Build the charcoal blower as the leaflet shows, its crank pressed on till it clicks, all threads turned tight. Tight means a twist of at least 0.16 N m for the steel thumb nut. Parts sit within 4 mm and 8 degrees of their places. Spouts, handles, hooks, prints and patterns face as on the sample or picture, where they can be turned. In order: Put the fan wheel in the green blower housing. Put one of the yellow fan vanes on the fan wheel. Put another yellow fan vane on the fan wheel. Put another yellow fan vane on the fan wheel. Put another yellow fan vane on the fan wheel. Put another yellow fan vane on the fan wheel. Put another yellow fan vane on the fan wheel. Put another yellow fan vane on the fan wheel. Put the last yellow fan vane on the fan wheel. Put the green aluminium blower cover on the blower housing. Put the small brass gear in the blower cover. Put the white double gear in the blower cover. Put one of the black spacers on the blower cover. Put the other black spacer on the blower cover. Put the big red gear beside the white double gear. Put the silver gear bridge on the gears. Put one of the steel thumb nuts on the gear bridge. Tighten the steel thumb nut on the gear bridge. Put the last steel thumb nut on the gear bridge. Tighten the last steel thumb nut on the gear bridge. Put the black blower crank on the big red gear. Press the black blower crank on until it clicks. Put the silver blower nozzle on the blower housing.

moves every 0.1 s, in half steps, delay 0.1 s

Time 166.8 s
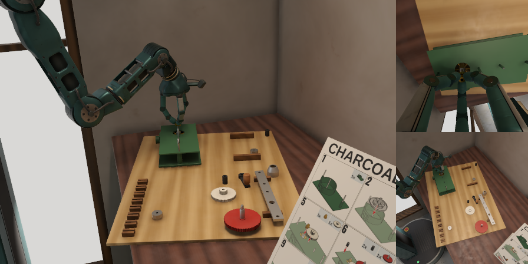C521 R476614573502600503442503419007t500488652i510506652m490506652e416586524

R500500500
hold
hold
R500496500
R500494500
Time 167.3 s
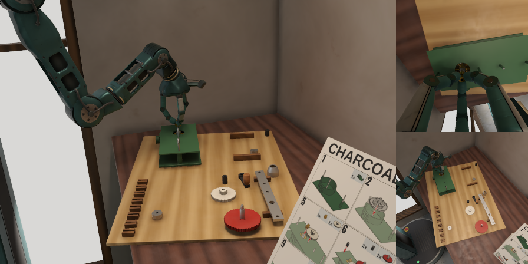C521 R476614573502600503442503419007t500488652i510506652m490506652e416586524

R500488500
R500486500
R500486500
R500490500
